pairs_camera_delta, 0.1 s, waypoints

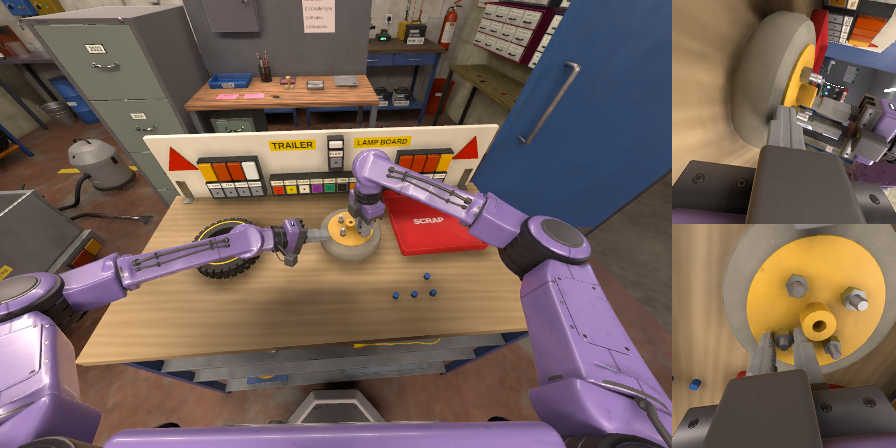R 78 14 652, 0 67 74, -47 -65 59, 22. L -34 31 648, 85 -5 53, 33 -73 -60, 0. Base. Head -1 48. Camera 569, 0 -67 -74

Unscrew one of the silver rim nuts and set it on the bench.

R: position x=+1 y=+3 z=-3 rotation rx=+0.1 ry=+32.2 rz=+35.9 | L: position x=+0 y=+4 z=+4 rotation rx=-1.1 ry=-0.4 rz=+1.3 | base forward=+0 left=+0 turn_left=+0.0 | head pan=-0.1 tilt=-0.3
